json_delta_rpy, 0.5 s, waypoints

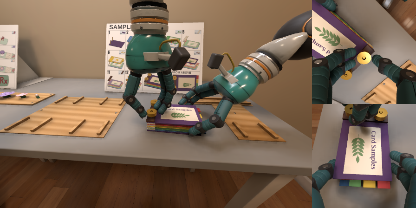R 418 -105 26, 11 67 -73, 99 -9 7, 87, tips 0 -53 146, 12 51 147, -12 50 147. L 408 -5 54, 0 1 -100, -49 87 1, 27, tips 0 22 146, 12 -21 147, -12 -22 147. Base. Head -3 30. Camera 198 -5 188, 87 -4 -50, -5 -100 0

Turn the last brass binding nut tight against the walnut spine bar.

{"right": {"position": {"x": 0.1, "y": 0.3, "z": -0.4}, "grip": 0.57, "thumb": {"thumb_x": 0.0, "thumb_y": 5.3, "thumb_z": 0.4}, "index": {"index_x": 0.0, "index_y": -5.6, "index_z": 0.4}, "middle": {"middle_x": 0.0, "middle_y": -4.3, "middle_z": 0.3}}, "left": {"position": {"x": -0.6, "y": -1.3, "z": 0.5}, "rotation": {"roll": -0.3, "pitch": -0.1, "yaw": 63.3}, "thumb": {"thumb_x": 0.0, "thumb_y": -0.6, "thumb_z": -0.1}, "index": {"index_x": 0.0, "index_y": 0.3, "index_z": 0.0}, "middle": {"middle_x": 0.0, "middle_y": 0.0, "middle_z": -0.1}}, "base": {"forward": -0.3, "left": -0.5, "turn_left": 0.0}}
